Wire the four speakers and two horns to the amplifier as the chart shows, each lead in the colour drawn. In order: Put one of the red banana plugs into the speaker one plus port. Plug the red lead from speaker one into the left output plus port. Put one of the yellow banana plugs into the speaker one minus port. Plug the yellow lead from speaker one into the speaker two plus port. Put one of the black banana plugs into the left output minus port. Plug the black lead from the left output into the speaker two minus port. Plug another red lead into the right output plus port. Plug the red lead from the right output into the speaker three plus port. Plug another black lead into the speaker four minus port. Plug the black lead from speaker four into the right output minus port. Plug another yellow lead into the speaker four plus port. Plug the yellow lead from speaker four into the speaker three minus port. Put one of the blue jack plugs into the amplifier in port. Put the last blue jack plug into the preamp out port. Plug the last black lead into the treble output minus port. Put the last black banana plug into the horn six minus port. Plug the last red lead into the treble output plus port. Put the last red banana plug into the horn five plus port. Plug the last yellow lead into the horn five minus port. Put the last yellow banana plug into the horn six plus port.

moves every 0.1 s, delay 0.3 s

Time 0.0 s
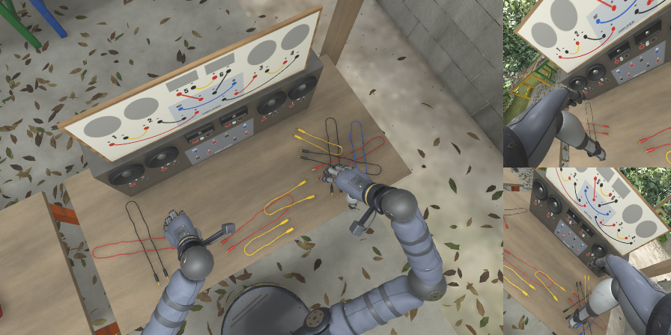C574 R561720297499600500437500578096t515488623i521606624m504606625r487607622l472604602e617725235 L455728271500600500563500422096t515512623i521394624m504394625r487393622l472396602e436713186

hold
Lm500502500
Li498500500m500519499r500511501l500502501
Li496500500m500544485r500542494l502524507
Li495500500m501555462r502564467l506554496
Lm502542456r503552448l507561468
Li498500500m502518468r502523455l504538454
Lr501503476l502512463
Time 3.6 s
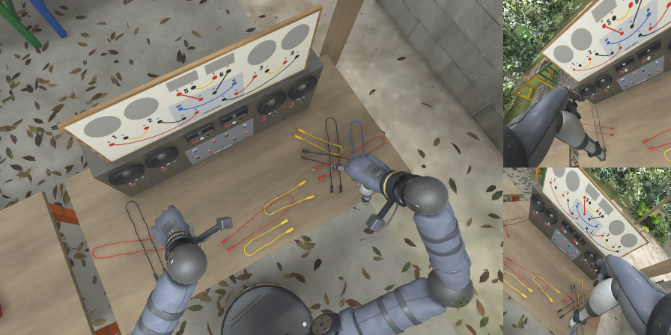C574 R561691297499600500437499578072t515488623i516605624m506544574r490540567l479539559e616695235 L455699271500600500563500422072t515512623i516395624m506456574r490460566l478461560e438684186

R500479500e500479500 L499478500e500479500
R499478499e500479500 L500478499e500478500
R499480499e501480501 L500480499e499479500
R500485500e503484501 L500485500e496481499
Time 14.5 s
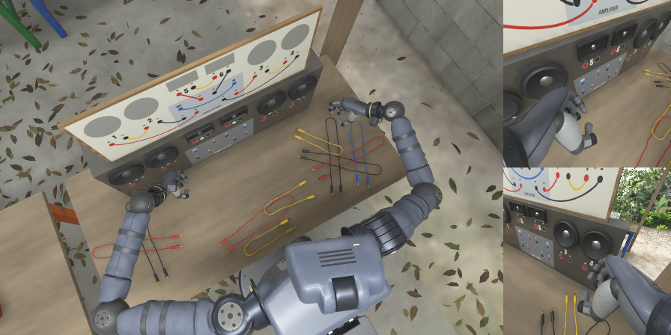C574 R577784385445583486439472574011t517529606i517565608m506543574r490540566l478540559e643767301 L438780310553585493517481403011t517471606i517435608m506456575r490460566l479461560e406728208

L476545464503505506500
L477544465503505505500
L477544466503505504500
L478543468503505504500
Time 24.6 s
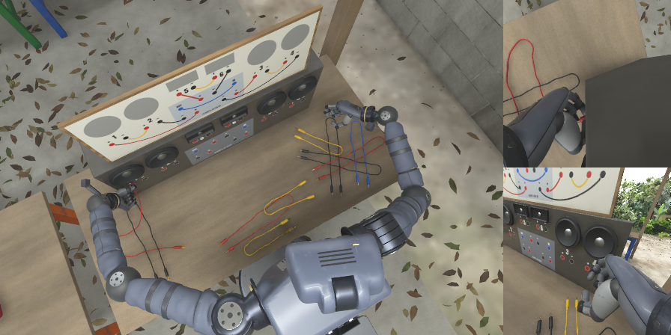C574 R576788385442581486439469573011t517529606i518565608m506543574r490540566l478540559e642769301 L381809321554554565544417533001t514464605i518440608m506455563r490457556l478458551e408734234

L496492483t503505501i500497500m500500506r500501504l500501503
L495487469m500500506r500503504l501502506
L496483456i500501500m500501505r500502504e492483455
L498482449t501500500m500501504r500501505l500500503e495482449
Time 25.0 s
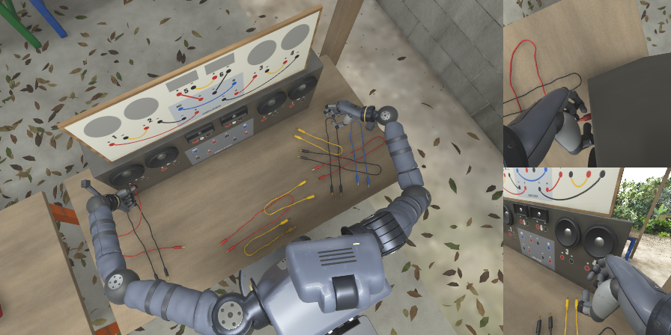C574 R576788386442581486439469573011t517529606i518565608m506543574r490540566l478540559e642769301 L381807317554555564545417534012t515471606i517433608m506456568r490458560l478459554e407732230

R501499499 L501484451m500500503l500500502e499486451
L503489463e501491463
L502494478e502495477
L501497491e501496491
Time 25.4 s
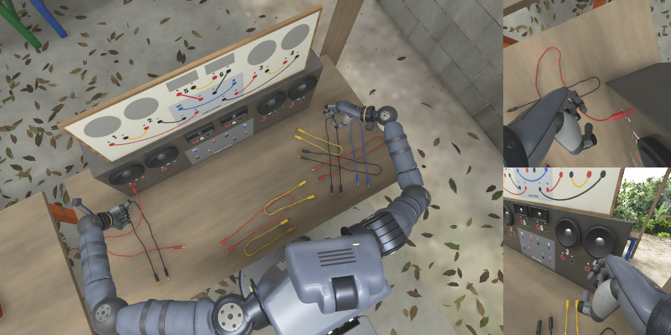C574 R575788385442581486439469573011t517529606i518565608m506543574r490540566l478540559e641769301 L380800297554555564545417534011t517472607i517434608m506457573r490460565l478460558e405726209

Le501499497
L500500500
hold
hold
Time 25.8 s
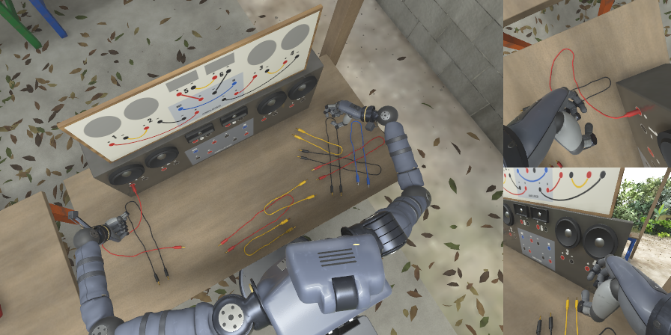C574 R576788385442581486439469573011t517529606i518565608m506543574r490540566l478540559e642769301 L381798291554555564545417533012t517472606i517434608m506456574r490460566l478461559e406724203

L501500500501501500500
L503501501501503500500
L507503503501506501500
L510504505502509501500
L513505505503511501500e501507500
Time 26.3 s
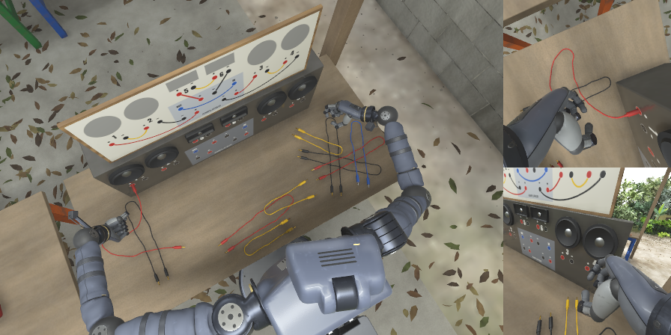C574 R576788385442581486439469573011t517529606i518565608m506543574r490540566l478540559e642769301 L381799291555554563545417532012t517472606i517434608m506456574r490460566l478461559e406724203

L516506505504514501500e501510501
L520507506505517502500e502511499
L523508506507519503500e502513499
L525510505508521503500e502514500
